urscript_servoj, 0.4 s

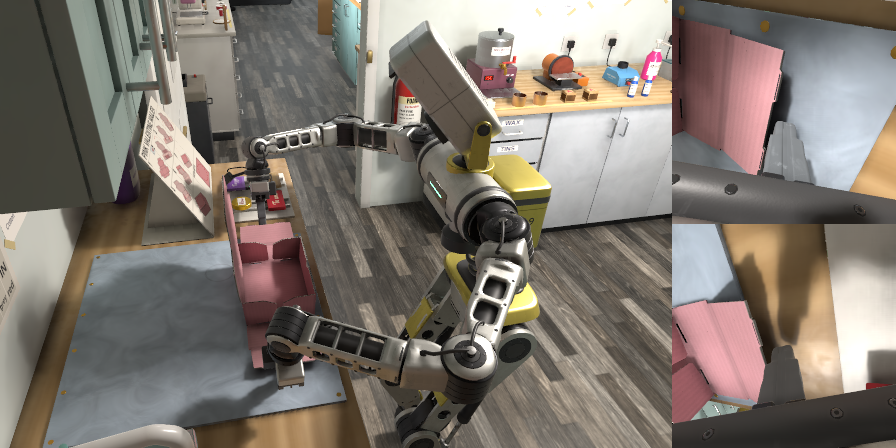R joints 70 58 -68 83 -80 85 -158, 489 -288 16, 0 39 -92, 0 -92 -39, 0. L joints 71 56 -70 87 -80 82 -151, 485 255 15, 0 -39 -92, -1 92 -39, 0. Torso joints 394. Base. Camera 537 993 842, -16 -82 -55, -98 19 1
servoj([1.2219, 1.0082, -1.1867, 1.4518, -1.3929, 1.4750, -2.7506]) # right
rq_move(255) # right
servoj([1.2411, 0.9798, -1.2257, 1.5254, -1.4040, 1.4335, -2.6393]) # left
rq_move(255) # left
set_torso([0.394])
set_base([0.000, 0.000, 0.0000])

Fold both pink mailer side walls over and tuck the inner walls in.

servoj([1.1665, 1.0205, -1.0808, 1.4059, -1.1446, 1.4498, -2.8304]) # right
servoj([1.2000, 1.0120, -1.1475, 1.4901, -1.1401, 1.3684, -2.7447]) # left
set_torso([0.389])
set_base([0.000, 0.000, -0.0002])
